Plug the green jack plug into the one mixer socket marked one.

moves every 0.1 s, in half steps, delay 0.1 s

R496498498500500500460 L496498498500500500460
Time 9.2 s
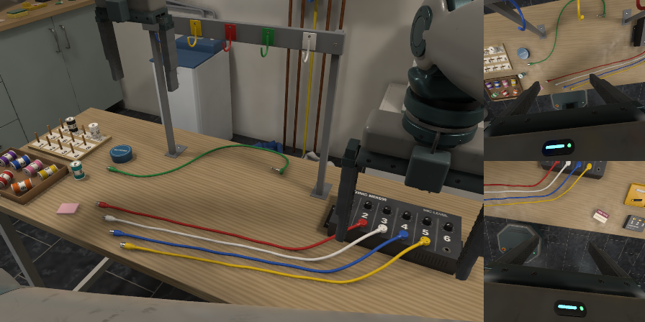C535 R546590323500600500589500454128e530516239 L451575426500600500589500455128e369534429

R494514506506502498460 L500500496500502498460
R489542516516504495460 L504504490500506496460e498496500
R485570531528508491460 L508508486498510494460e498494500
R482592547536512487460 L513508480498514492460e498492500
R482598565542514487473 L515510479498516492478
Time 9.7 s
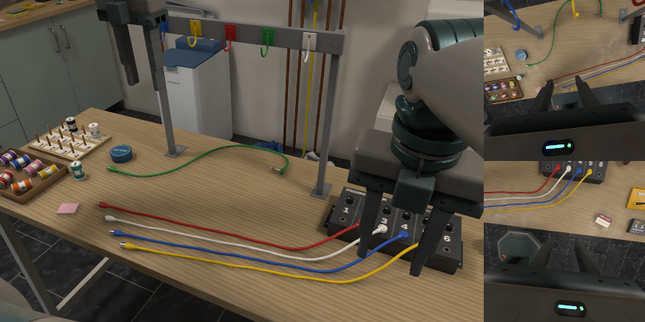C535 R545600327504599512587503451043e532528234 L452577424502600499587498450046e369533429

R483596581543516485500 L515512477498516490500
R485582594540516487500 L515514477498516490500
R488568600536516487500 L515514479498516490500
R492554604530514489500e518686545 L517514479498516492500
R496544610526514489500e512702568 L517514477498518492500
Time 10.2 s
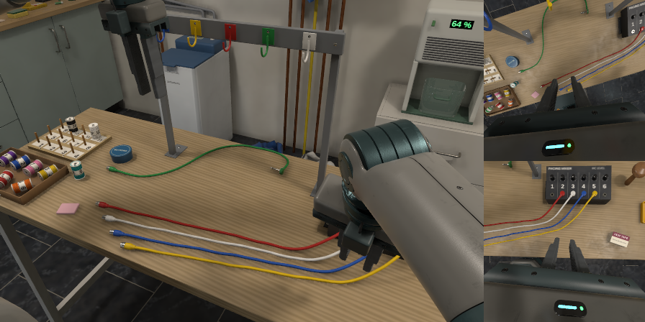C535 R542617346515591538582510443026e535554235 L456580420509600498580492441035e368535430

R498536620522512489500e505694594 L517514475498518490500
R498528628520510489500e496678618 L517512475498518490500
R493522634516510489500e485664636 L515514475496518490500
R491518638512508488500e481638645 L517514473496518490500
R489518638510506488500e475614647 L517516473496520488500
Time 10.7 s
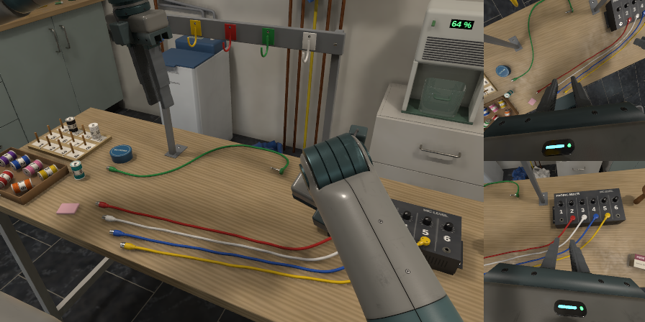C535 R542624373524584548578512439026e534590259 L460583414515599495571486431035e369539430

R487518638508502488500 L519514473498520488500
R483520635508500488500 L519514473498520488500
R479522633506498488500 L519514471498520490500
R477524631506498488500 L519514471498518490500
R473528631504496488500 L517514473498518490500
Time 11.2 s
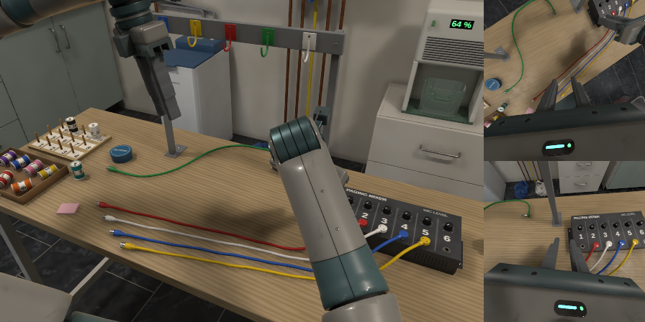C535 R538629402531579552579510439026e528605287 L465587409521597491559480422035e370544430

R469532629504494486500 L517514473498518488500
R465536629504492486500 L515514475498518490500
R464540625504492486500 L513512476498516490500
R462542619506492486500 L513510478498514492500
R462544611506490486500 L511510480498514492500
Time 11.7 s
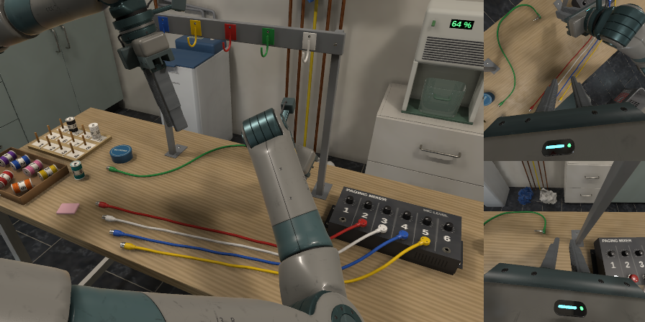C535 R531636429535575557582504444026e518611310 L469590404527595487547475415035e371549430

R465542597504490486500 L511508482498512494500
R469536579504492488500 L509506484498510494500
R478526549 L504504488
hold
L498498496500502498500
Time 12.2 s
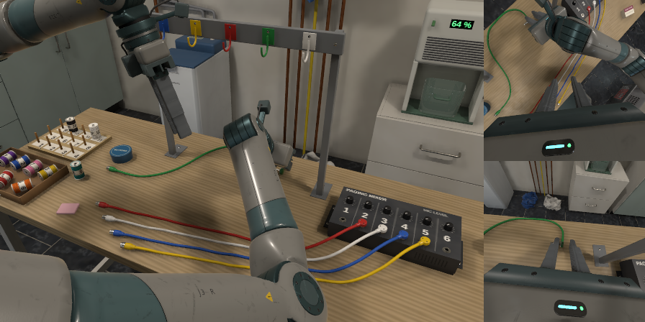C535 R525643445537571560585500448026e510614321 L471592401529594484541473413035e371551430

hold
hold
hold
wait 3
R498496498 L494496498
hold
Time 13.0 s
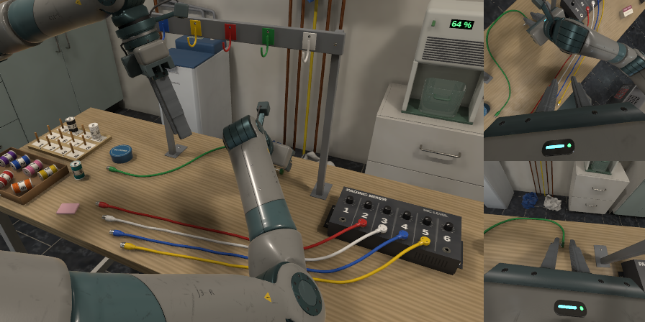C535 R525643444537571561585500448026e510614321 L471591401529594484540473412035e371551430

hold
hold
R502504510500498500500
R507510520500496500500
R509518530500494500500e495488524
R511520530
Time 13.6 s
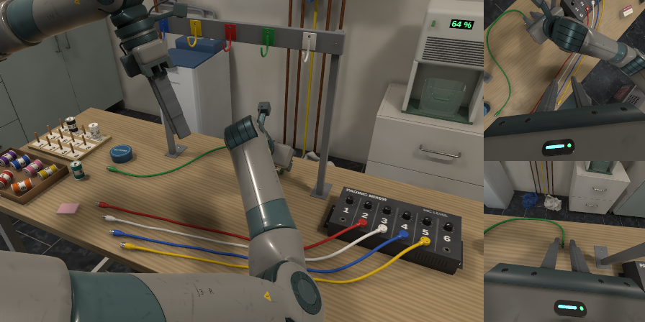C535 R526645446536571561586500449026e509614323 L470591401529594484540473412035e371551430

R505516522500496500500
R500512508
R496506500
hold
hold
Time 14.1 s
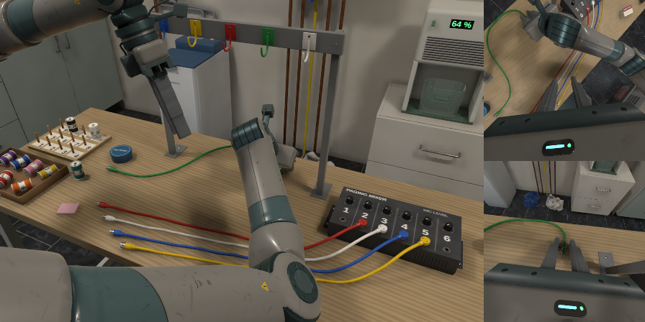C535 R527648450535571561587500451026e509613324 L470591401529594484540473412035e371551430

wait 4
R496496500
hold
hold
R498496500500500498474
hold
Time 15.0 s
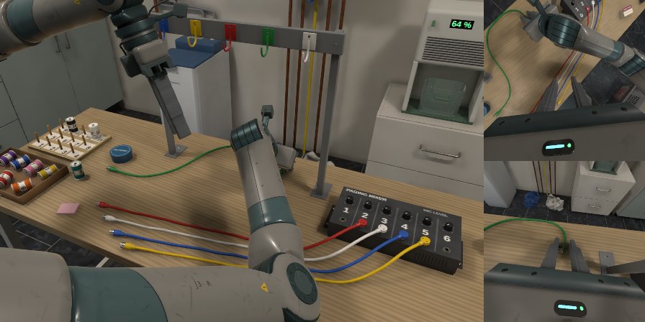C535 R527648450535571561587500451026e509613324 L470591401529594484540473412035e371551430

hold
hold
R494488496500498500500 L498502498
R492472492500494500500 L500510498
R485456477502484498500 L504518496
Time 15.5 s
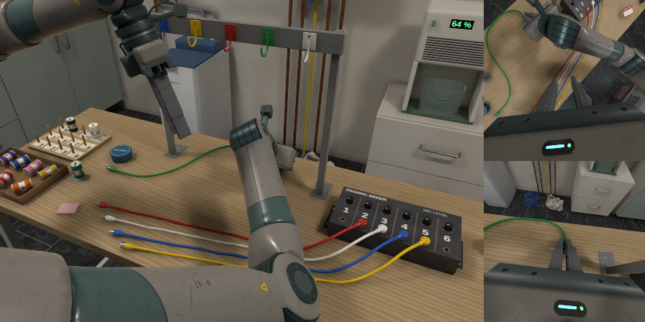C535 R527647450534571562588500452008e509613324 L471592401529594484540473412035e371551430

R473448461502474498500 L506522494
R462446441504464498500 L506526494
R454446428504458498500 L506528492
R451446420506456496500 L506532492
R447444418506454496500 L508534492
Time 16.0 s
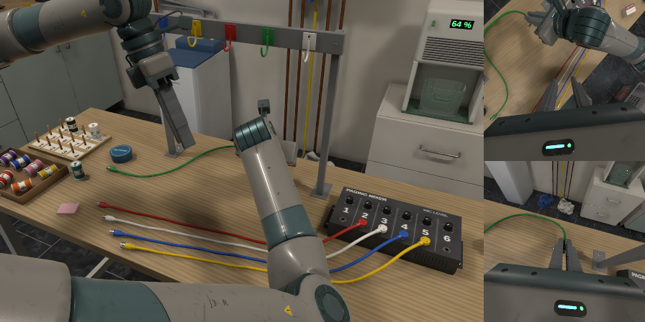C535 R520636438520568570596499473008e519610309 L473598400529594484540473412035e372555429

R443444418506454494500 L510536494
R439442418506454494500 L510534494500500500500
R435446420504454494500 L508534492
R431448422504454492500e543450421 L506532492
R425452425504454492500 L506530494
